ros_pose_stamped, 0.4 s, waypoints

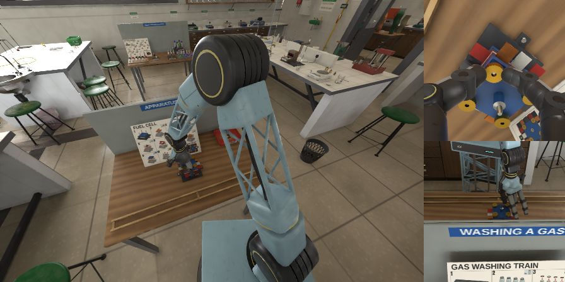R 510 355 893, 0 0 -100, 61 79 0, 17, tips 0 -22 175, 30 111 167, 0 19 177, -30 109 170. Camera 20 201 1644, 69 -2 -73, -3 -100 0
pose: {position: {x: 0.5102, y: 0.3550, z: 0.8931}, orientation: {x: 0.324, y: 0.946, z: -0.001, w: 0.001}}
gripper: {position: 0.0175}
thumb: {thumb_x: 0.0000, thumb_y: -0.0219, thumb_z: 0.1751}
index: {index_x: 0.0303, index_y: 0.1114, index_z: 0.1671}
middle: {middle_x: 0.0000, middle_y: 0.0188, middle_z: 0.1775}
ring: {ring_x: -0.0303, ring_y: 0.1086, ring_z: 0.1698}

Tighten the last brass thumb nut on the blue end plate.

pose: {position: {x: 0.5106, y: 0.3549, z: 0.8938}, orientation: {x: 0.666, y: 0.746, z: 0.001, w: 0.003}}
gripper: {position: 0.0055}
thumb: {thumb_x: 0.0000, thumb_y: -0.0230, thumb_z: 0.1751}
index: {index_x: 0.0303, index_y: 0.1133, index_z: 0.1654}
middle: {middle_x: 0.0000, middle_y: 0.0191, middle_z: 0.1767}
ring: {ring_x: -0.0303, ring_y: 0.1109, ring_z: 0.1690}
